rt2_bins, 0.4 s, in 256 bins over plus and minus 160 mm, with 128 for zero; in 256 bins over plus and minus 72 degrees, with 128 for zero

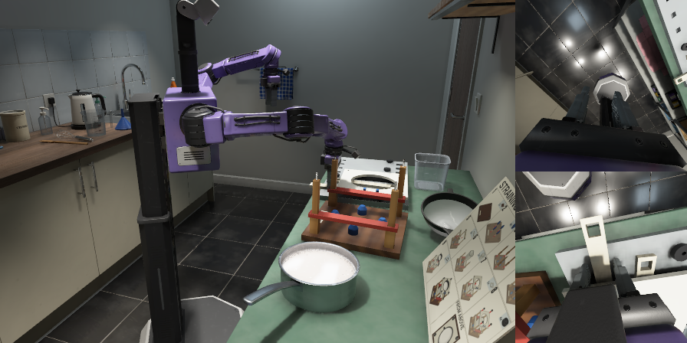R 566 -59 41, -1 0 -100, 50 87 0, 44. L 411 345 302, 0 1 -100, 24 -97 -1, 42. Base. Camera 45 -1389 578, 16 93 -32, 98 -17 -2

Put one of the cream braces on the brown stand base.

0 128 128 127 128 128 128 136 128 128 128 128 128 128 141 128 128 128
